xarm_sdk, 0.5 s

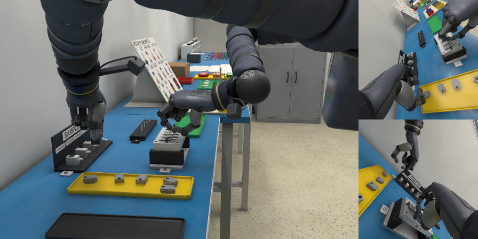R 470 10 84, 55 -6 -83, 81 30 51, 0, tips 17 37 106, 19 52 108, 7 44 64, -10 41 58, -22 41 52. L 557 167 90, 0 0 -100, -56 83 0, 10, tips 18 -29 107, 17 -65 108, 6 -44 74, -10 -41 66, -21 -39 59. Base. Camera 73 739 331, 44 -86 -26, -89 -45 -1
right.set_servo_cartesian([470.4, 9.8, 84.2, 148.5, 12.3, 102.7])
right.set_gripper_position(0)
right.move_thumb(17.1, 37.3, 105.7)
right.move_index(19.0, 52.3, 107.8)
right.move_middle(6.6, 44.5, 63.8)
right.move_ring(-9.6, 41.4, 57.5)
right.move_little(-21.8, 41.2, 52.0)
left.set_servo_cartesian([556.9, 166.8, 89.5, 180.0, 0.0, -145.9])
left.set_gripper_position(93)
left.move_thumb(17.9, -28.8, 106.6)
left.move_index(17.5, -64.9, 107.9)
left.move_middle(6.4, -43.6, 73.7)
left.move_ring(-9.8, -40.7, 65.9)
left.move_little(-21.1, -38.6, 59.4)
base.move(0.0, 0.0, 0.0)

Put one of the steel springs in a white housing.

right.set_servo_cartesian([469.9, 9.0, 76.6, 150.1, 10.6, 104.1])
right.set_gripper_position(3)
right.move_thumb(19.1, 41.3, 104.7)
right.move_index(19.5, 48.5, 105.8)
right.move_middle(6.6, 44.6, 63.9)
right.move_ring(-10.1, 42.0, 57.5)
right.move_little(-21.2, 40.4, 52.5)
left.set_servo_cartesian([556.9, 166.7, 89.5, 180.0, 0.0, -145.9])
left.set_gripper_position(94)
left.move_thumb(17.9, -28.7, 106.9)
left.move_index(17.4, -64.6, 107.8)
left.move_middle(6.4, -44.1, 73.1)
left.move_ring(-9.9, -40.7, 66.1)
left.move_little(-20.8, -38.6, 59.4)
